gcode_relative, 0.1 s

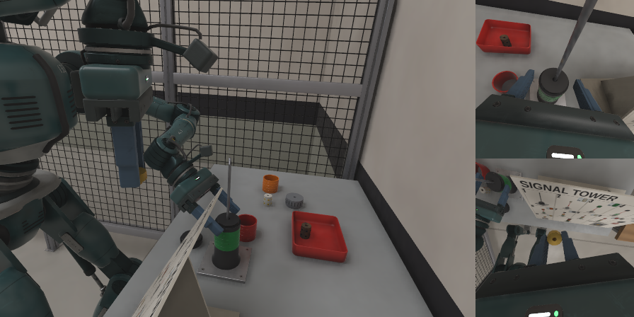R 484 -245 1084, 0 1 -100, 37 -93 -1, 27. L 553 -23 881, 79 -18 -58, -22 -98 0, 78. Base. Camera 657 -506 1217, -16 92 -36, 98 19 5

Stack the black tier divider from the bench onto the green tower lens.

T1 G91 G1 X0.0 Y0.0 Z0.0 A0.0 B0.0 C0.0 S0.0
T2 G91 G1 X-4.8 Y1.0 Z1.9
